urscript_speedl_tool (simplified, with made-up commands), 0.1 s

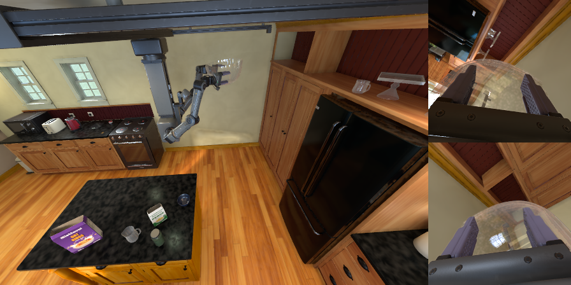R 98 300 1325, 89 -2 46, -17 91 37, 75. L 82 304 1638, 93 0 -37, 15 -92 36, 75. Base. Camera 1367, -3 59 81, 100 5 0

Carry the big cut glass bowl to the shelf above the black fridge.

right: speedl(in_tool([0.000, 0.000, 0.000, 0.00, 0.00, 0.00]), a=5)
right: rq_move(54)
left: speedl(in_tool([0.000, 0.000, 0.000, 0.00, 0.00, 0.00]), a=5)
left: rq_move(54)
set_base([0.054, 0.000, 0.00])
